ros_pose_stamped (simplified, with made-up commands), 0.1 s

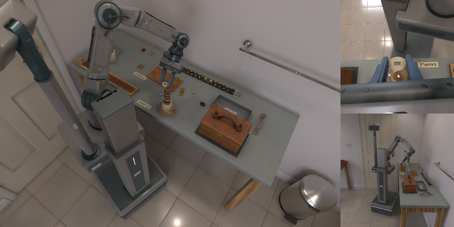R -55 -328 266, -21 58 -78, 94 33 -1, 34. Base. Camera -650 170 1118, 42 -38 -82, -64 -77 3
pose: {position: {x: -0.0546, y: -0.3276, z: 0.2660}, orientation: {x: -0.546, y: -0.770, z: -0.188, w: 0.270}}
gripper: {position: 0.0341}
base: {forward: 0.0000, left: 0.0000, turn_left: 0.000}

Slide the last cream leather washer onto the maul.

pose: {position: {x: -0.0535, y: -0.3311, z: 0.2649}, orientation: {x: -0.546, y: -0.770, z: -0.188, w: 0.271}}
gripper: {position: 0.0243}
base: {forward: -0.0002, left: 0.0000, turn_left: 0.000}
